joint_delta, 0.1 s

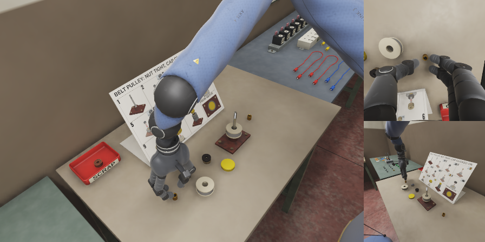R joints 124 12 -114 116 -61 22 124, 611 74 65, 1 0 -100, 35 94 0, 23, tips 0 -23 176, 15 22 177, -15 22 178. Torso joints 540. Base. Camera 277 385 743, 49 -55 -67, -78 -62 -7

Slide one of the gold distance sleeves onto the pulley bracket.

R491498497501502489501501t500500500i500500500m500500499
